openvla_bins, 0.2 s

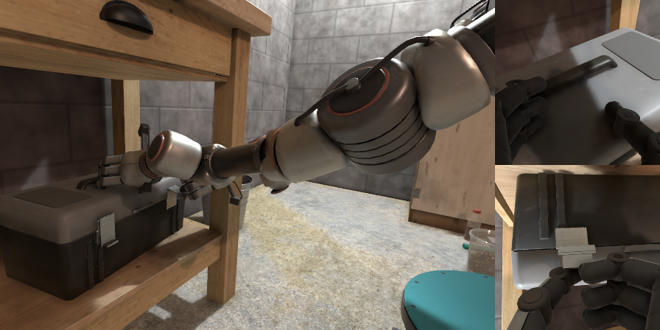R -167 61 765, -88 39 28, -22 19 -96, 0, tips 0 0 145, 23 11 109, 0 11 108, -23 11 109. L -294 31 675, -69 21 69, 72 13 68, 62, tips 0 38 144, 23 -41 147, 0 -41 147, -23 -46 146. Base. Camera 389, 6 -98 -21

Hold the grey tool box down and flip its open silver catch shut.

127 143 132 128 128 128 0 128 128 128 128 128 128 128 128 128 128 128 128 128 128 128 128 128 128 140 128 130 128 128 128 128 128 128 128 128 130 129 128 128 128
